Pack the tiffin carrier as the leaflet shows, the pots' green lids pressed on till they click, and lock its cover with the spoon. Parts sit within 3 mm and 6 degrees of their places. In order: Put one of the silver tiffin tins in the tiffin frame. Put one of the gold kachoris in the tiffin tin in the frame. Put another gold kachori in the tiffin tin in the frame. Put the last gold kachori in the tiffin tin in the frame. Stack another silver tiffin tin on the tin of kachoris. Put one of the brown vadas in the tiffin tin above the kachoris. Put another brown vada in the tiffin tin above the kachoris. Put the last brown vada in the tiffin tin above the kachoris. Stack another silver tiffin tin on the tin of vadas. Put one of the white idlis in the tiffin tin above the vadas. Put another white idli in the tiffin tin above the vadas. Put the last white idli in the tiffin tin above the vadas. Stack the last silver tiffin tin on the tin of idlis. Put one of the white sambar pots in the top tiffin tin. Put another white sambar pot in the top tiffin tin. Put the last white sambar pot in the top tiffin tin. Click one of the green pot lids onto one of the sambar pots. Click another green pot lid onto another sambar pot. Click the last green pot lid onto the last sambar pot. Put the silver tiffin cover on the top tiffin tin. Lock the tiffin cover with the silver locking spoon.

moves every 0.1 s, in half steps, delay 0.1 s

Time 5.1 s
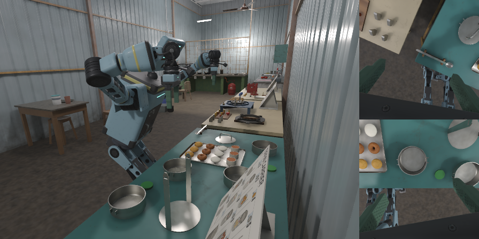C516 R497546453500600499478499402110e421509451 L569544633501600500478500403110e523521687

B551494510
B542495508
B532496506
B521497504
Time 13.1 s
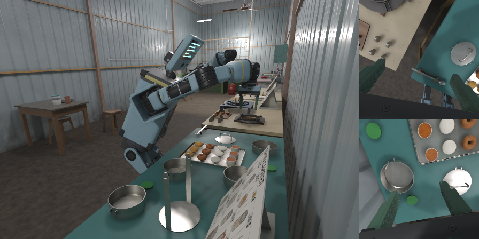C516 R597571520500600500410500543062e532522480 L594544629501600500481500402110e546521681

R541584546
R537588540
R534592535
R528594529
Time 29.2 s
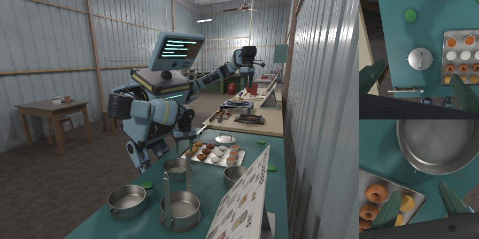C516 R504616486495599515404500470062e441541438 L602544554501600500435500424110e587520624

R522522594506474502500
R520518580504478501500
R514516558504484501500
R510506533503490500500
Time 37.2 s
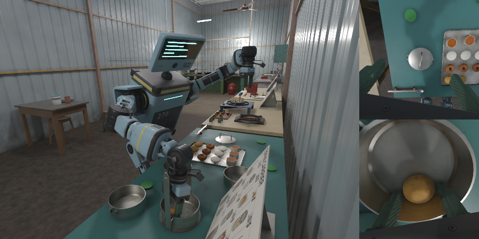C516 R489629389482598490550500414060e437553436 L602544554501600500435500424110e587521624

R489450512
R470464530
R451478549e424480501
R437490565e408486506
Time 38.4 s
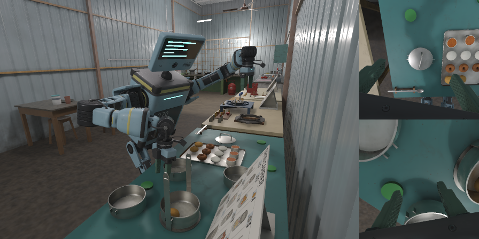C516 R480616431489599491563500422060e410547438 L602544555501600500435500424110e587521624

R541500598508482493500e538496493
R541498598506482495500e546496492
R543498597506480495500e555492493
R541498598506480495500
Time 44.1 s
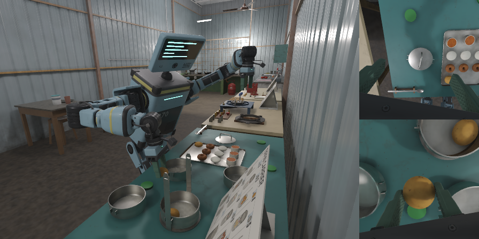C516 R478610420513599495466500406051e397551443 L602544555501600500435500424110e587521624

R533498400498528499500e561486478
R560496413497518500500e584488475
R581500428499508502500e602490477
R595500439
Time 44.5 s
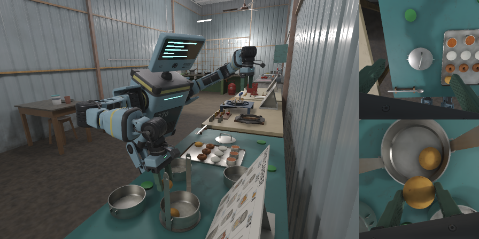C516 R486610399512599493450500414051e408549439 L602544554501600500435500424110e587521624

R590508450
R572518464
R547524477
R522532491
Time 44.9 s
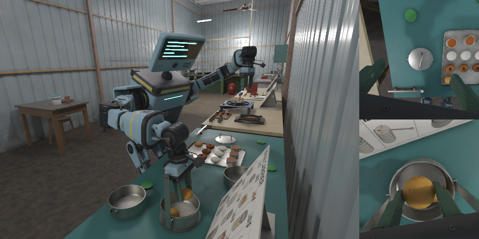C516 R502613389511599494449500414051e431549436 L603544554501600500435500424110e587521624

R508528499498500499500
hold
R502502501498500499500
hold
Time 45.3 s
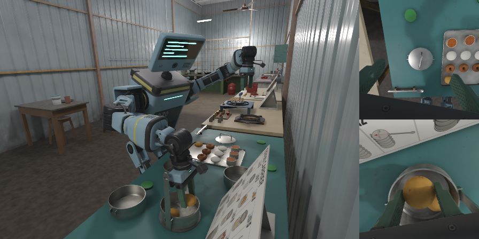C516 R504617388512599493449500414051e435552436 L602544554501600500435500424110e587521624

hold
R501520498
R500542497
R500554500
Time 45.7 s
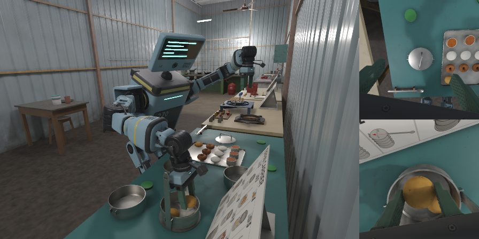C516 R504620388512599493449500414051e435553436 L602544555501600500435500424110e587521624

R500554500e510518500
R500546500e513512500
R501532498
R500516500
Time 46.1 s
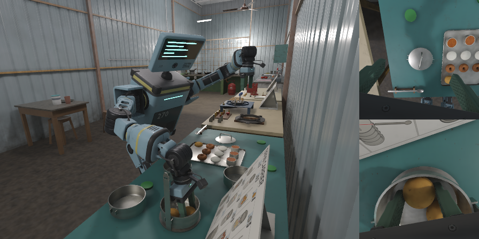C516 R504631388512599493449500414051e437557436 L602544555501600500435500424110e587521624

R500506500
hold
hold
R499500502500500500509
hold
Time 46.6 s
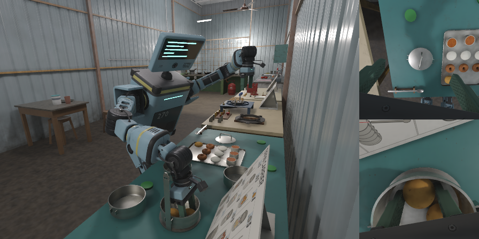C516 R504632388512599493449500414051e437558436 L602544555501600500435500424110e587521624

R500500500
hold
R500496500
R500476500
R500454500
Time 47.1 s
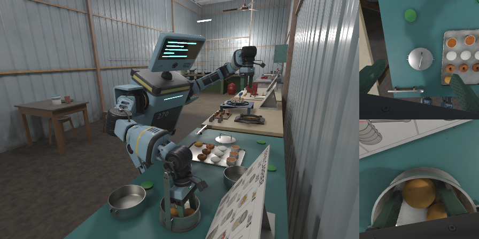C516 R504632388512599493449500414060e437557436 L602544554501600500435500424110e587521624

R497444500
R492446504
R472458517
R446474532
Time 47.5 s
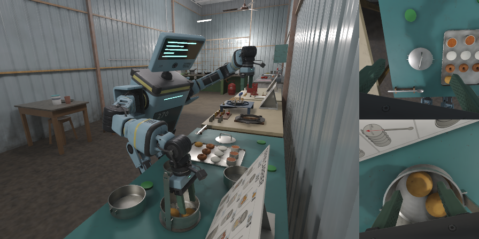C516 R503621389512599492449500414060e434553436 L602544555501600500435500424110e587521624

R423486543
R413494553502500501500e396492512
R415498567502502501500e398492519
R427500578503504502500
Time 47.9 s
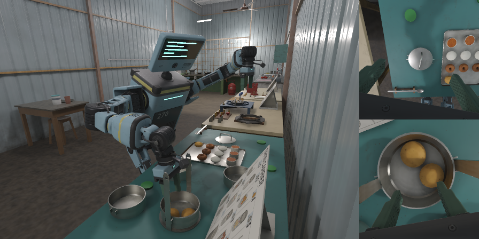C516 R488617397512599492449499414060e414551437 L602544554501600500435500424110e587521624

R452500591503508502500
R477500600504512505500
R505498604504514505500
R524500605505516506500
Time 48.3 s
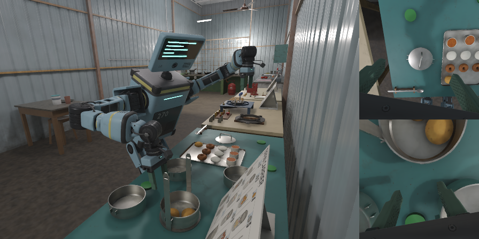C516 R477617417510599493444499417060e399551442 L602544555501600500435500424110e587521624

R535502604505516506500
R540500600504516505500e552488484
R540500600506516505500e562486484
R540500600506516505500e569490484
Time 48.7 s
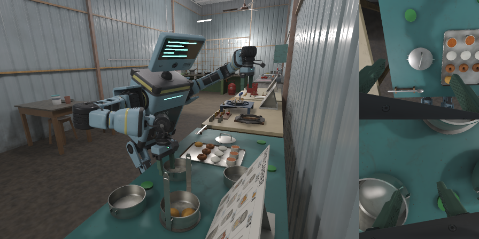C516 R485616439505600494434499425060e405550439 L602544554501600500435500424110e587521624

R540500600505516504500e571494485
R540498600505516504500e580494490
R540498600505516504500e588492493
R540500600505516504500
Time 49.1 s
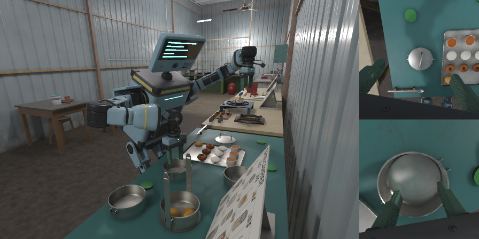C516 R494616461502600497426500433060e421548436 L602544555501600500435500424110e587521624

R539500599506518505500
R541498598505518504500
R541500598505516504500e603496519
R541500598506516502500e599496524
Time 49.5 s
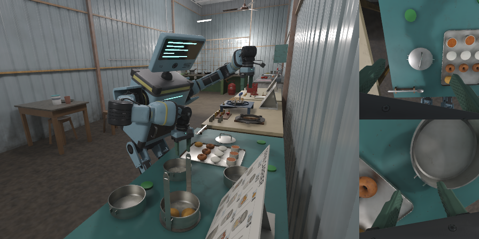C516 R503616483499600500418499443060e443548437 L602544554501600500435500424110e587521624

R541498598506516502500e599500534
R540500600505516504500e598506539
R544496598506516502500e596504549
R540502600506516502500e591510553
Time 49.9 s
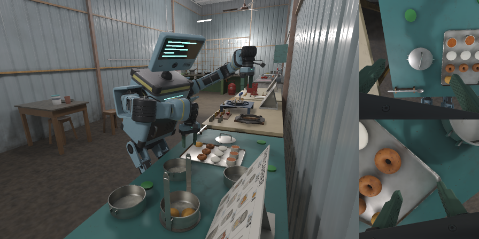C516 R513615505497600504411499454060e466547445 L602544554501600499435500424110e587521624

R543498599506518499500e584508558
R541504598506518502500e579512561
R541510596506516502500e572516564
R539520589507514500500e560522560
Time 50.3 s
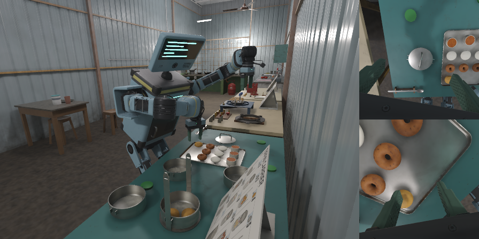C516 R522616527496600509406499466060e485549457 L602544555501600500435500424110e587521624

R528528563506512499500
R516532535503508500500
R506522515
hold
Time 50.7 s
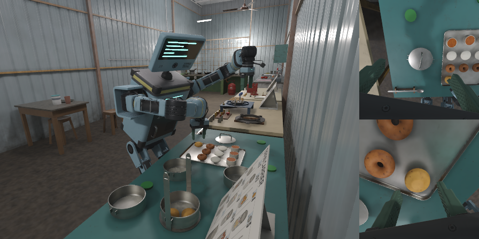C516 R528621542496599513403499475060e495554468 L602544555501600500435500424110e587521624

hold
R500500497
hold
hold
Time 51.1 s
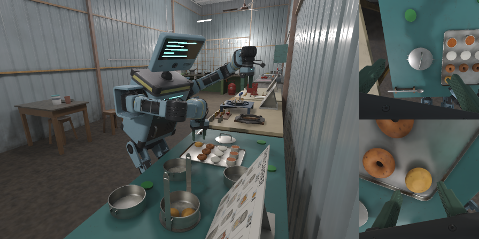C516 R528622542496599513403500475060e495555468 L602544555501600500435500424110e587521624

R500500497
hold
hold
hold
R500522503500500500507
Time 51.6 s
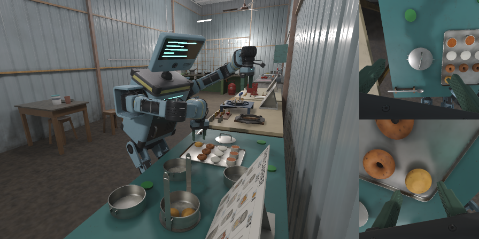C516 R528622542496599513403500475060e495555467 L602544554501600500435500424110e587521624

R501542506
R501548506
R500542503
R500526500
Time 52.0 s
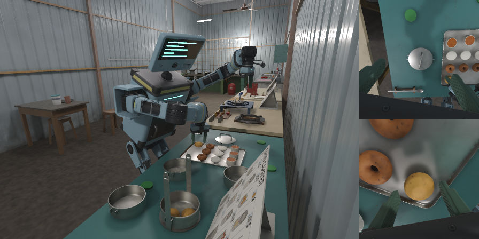C516 R528630543496599513403500475067e495559469 L602544555501600500435500424110e587521624

hold
hold
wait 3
R500498503
hold
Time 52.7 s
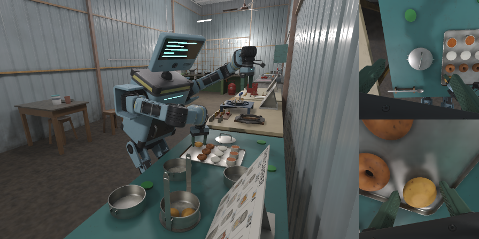C516 R528633543496599513403500475067e495561469 L602544555501600500435500424110e587521624

hold
hold
R500500500500500500482
hold
hold
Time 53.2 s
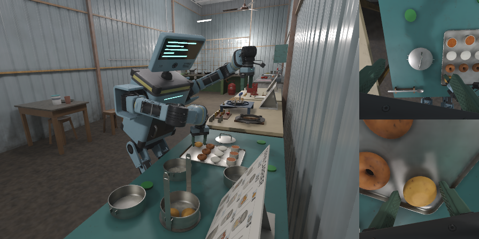C516 R528633543496599513403500475060e495561469 L602544555501600500435500424110e587521624

hold
R498490499
R498472496
R495458476500502500500e487468480
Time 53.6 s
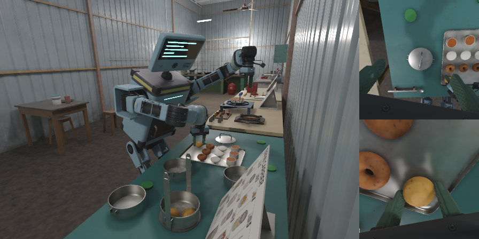C516 R528632543496599513403500475050e495561469 L602544555501600500435500424110e587521624

R488452449
R483452425500504500500
R480456410500506500500
R477458403500506500500
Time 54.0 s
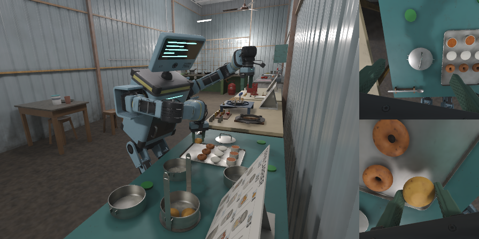C516 R526622533497599513403500477050e489554461 L602544555501600500435500424110e587521624

R477460403502504501500
R479460402502504501500e420472450
R479460402500506500500
R477460403499506502500
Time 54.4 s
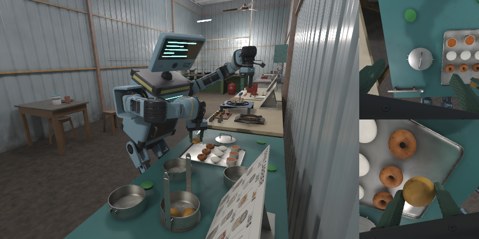C516 R521613511498599514402500480050e471549447 L602544554501600500435500424110e587521624

R477462403499506502500
R480460403500504500500
R480460403500504500500
R479460402500506500500e431482486
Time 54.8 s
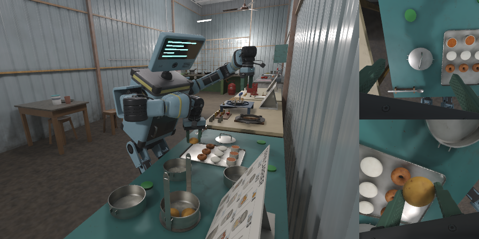C516 R516604490498599514401500484050e453545440 L602544554501600500435500424110e587521624

R479460402500506500500
R480458403499506502500
R480458403499506502500
R480460403
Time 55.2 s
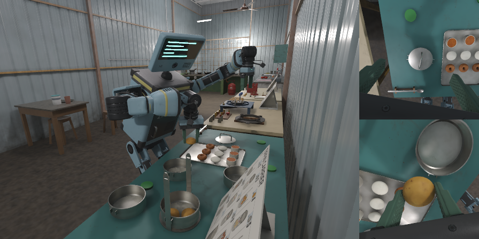C516 R511595468499599514401500489050e438542437 L602544555501600500435500424110e587521624

R479462402498504499500
R480460400498506499500e470488500
R479460402500506500500e480486500
R480460403500506500500e489490502
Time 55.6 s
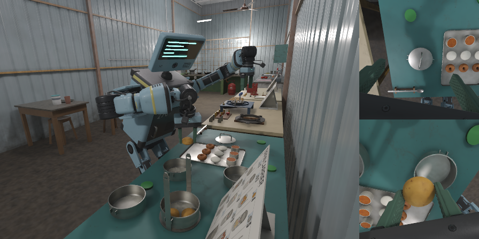C516 R506586446499599514400501493050e430541437 L602544554501600500435500424110e587521624

R480458403e496488502
R480458400497504500500e503488502
R480458400497506500500e516484502
R481466406499506502500e519484504
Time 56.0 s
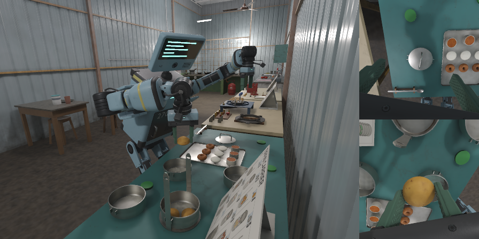C516 R501577424500599514400501496050e429538437 L602544554501600500435500424110e587521624

R483474412499506502500
R487496428
R491528451498502499500
R498562473
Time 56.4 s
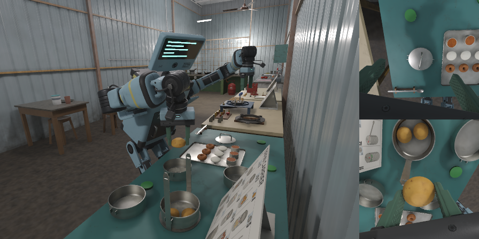C516 R497572405500599515400500500050e434536438 L602544555501600500435500424110e587521624

R501590488
R502604497e484538495
R500608500e486540495
R502608501e492540497
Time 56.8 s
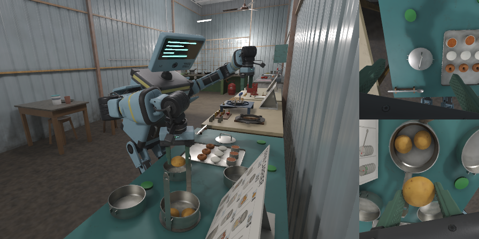C516 R496590402500599514400500501050e432543436 L602544554501600500435500424110e587521624

R502606501
R500594500
R500566500
R500538500
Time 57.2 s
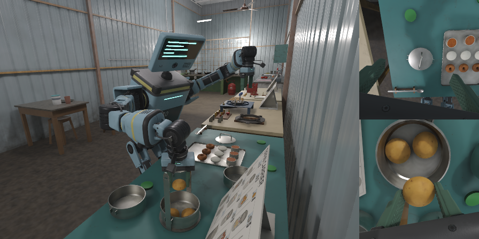C516 R496613402500599514400500500050e432552436 L602544554501600500435500424110e587521624

R500514500
hold
hold
R502520501500502500500
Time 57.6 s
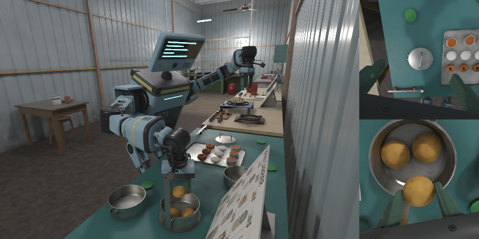C516 R496618402500599514400500500050e432554436 L602544555501600500435500424110e587521624

R502540501
R500552500
R500552500
R502544501
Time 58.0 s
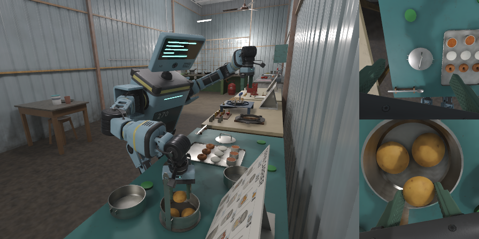C516 R496625402500599514400500501050e433557436 L602544554501600500435500424110e587521624

R502530501e507506500
R500516500
hold
hold
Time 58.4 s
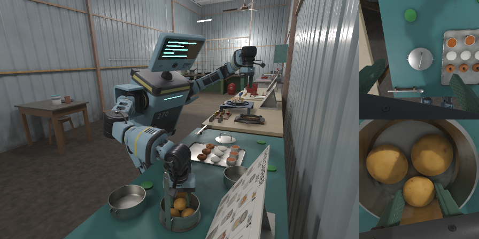C516 R497632402500599514400500501050e434560436 L602544555501600500435500424110e587521624

hold
R498502499500500500510
hold
R500502500
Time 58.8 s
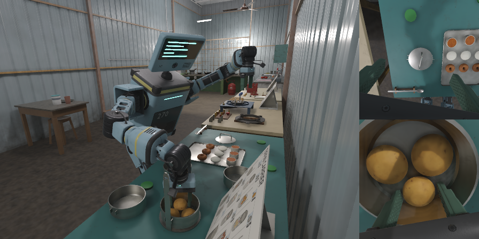C516 R496632402500599514400500501060e434560436 L602544555501600500435500424110e587521624

hold
R500486500
R500460500
R498430499
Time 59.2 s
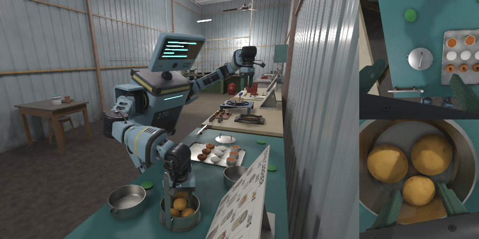C516 R496630402500599514400500501060e434559436 L602544554501600500435500424110e587521624

R500406500
R499394502
R499390502e494452501
R498390499e504450501
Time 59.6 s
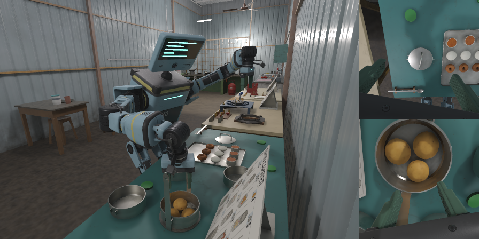C516 R496609402501599514400501501060e431553436 L602544555501600500435500424110e587521624

R500390500e508456503
R503394502e515458504
R505404506
R518430519499504502500
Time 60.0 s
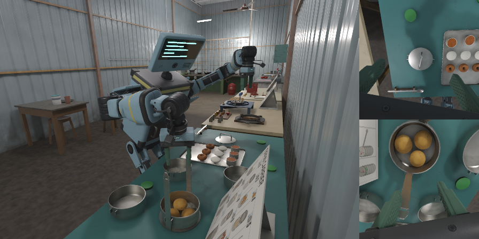C516 R497585402501599514400501502060e432542437 L602544554501600500435500424110e587521624

R534466535499508502500
R550498550497512500500
R565522563494514501500
R572534571494516501500e530502503
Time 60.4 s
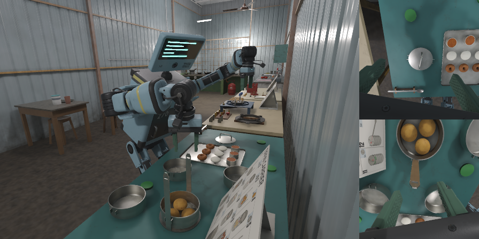C516 R506580411501599512400500509060e436539437 L602544554501600500435500424110e587521624

R575538573497516500500e541500506
R573536572497516500500
R573538572497516500500
R573538572496516499500
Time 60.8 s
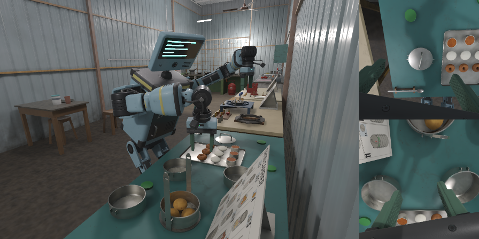C516 R522588427501600508402500521060e445539438 L602544555501600500435500424110e587520624

R573536572494516501500
R573536572496516502500e566504522
R573536572496518502500e574500528
R573536572494518501500
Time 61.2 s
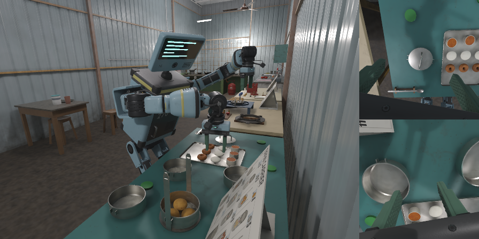C516 R538596443501600505406499533060e459542442 L602544555501600500435500424110e587521624

R573538569496516499500
R559552559497514500500
R543570542496512502500
R525572524497510500500
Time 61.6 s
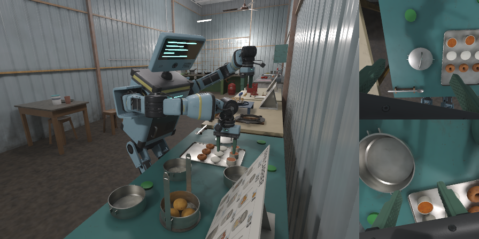C516 R553606457500600502410500544060e474545450 L602544555501600500435500424110e587521624

R510562510498506499500
R503538500498504499500e503514502
R500518500e502502501
hold
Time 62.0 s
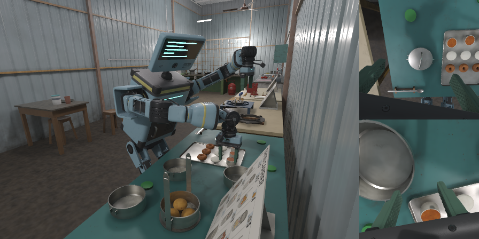C516 R555618459500600500412500548060e479552452 L602544554501600500435500424110e587521624

hold
hold
R490500480500498500468
R479500462
R473508450
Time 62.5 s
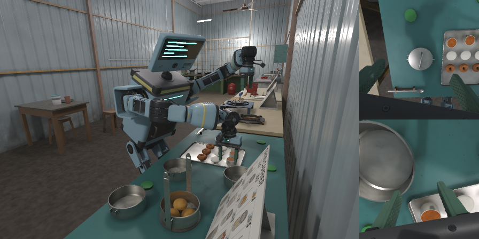C516 R554618457500600500412500547058e478551452 L602544555501600500435500424110e587521624

R474516451500498500500
R482530464
R492542484
R498544496
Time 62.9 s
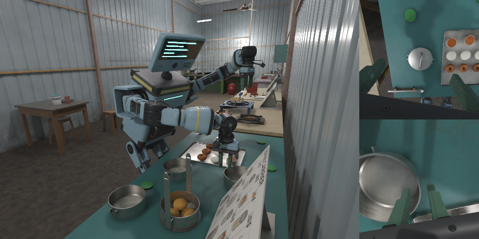C516 R549622448500600500412500547028e473554448 L602544554501600500435500424110e587521624

R500536500e500512503
R500522500e503504502
hold
hold
